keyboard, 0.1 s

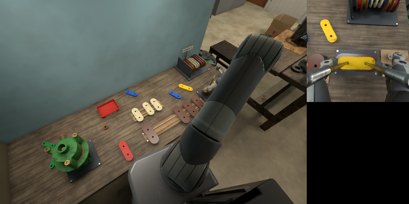R 427 783 688, -23 89 39, 85 -2 53, 109, tips 0 -71 176, 30 106 172, 0 61 178, -30 95 176. Base. Head -23 55. Camera 852, 0 82 57, 100 0 0

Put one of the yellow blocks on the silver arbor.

> r8 x13 thumb 0 -4 0 middle 0 5 0
